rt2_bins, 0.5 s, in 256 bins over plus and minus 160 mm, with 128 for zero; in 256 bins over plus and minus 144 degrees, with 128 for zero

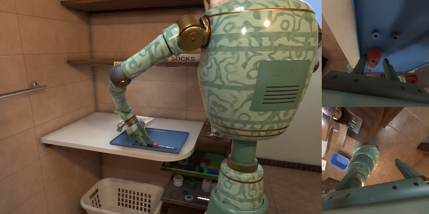R 239 -169 201, 0 0 -100, 21 -98 0, 110. L 321 369 27, -13 -53 -84, 84 -50 19, 46. Base. Camera -780 511 514, 95 -19 -26, -20 -98 0

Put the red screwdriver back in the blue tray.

0 128 128 128 128 128 128 0 130 137 144 128 128 128 149 128 128 128
